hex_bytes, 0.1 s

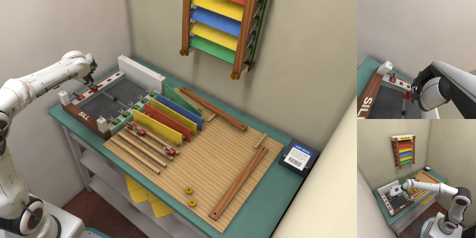R -395 861 1062, 20 94 29, -49 -16 85, 8, tips 20 52 176, 34 86 179, 9 78 175, -14 61 79, -31 59 72. Base. Camera 1034, 1 72 70, 100 -2 0

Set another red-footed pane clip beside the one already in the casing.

83C90086A7F37F77EBFFF800800800800800800800800800800800800800800800800800800
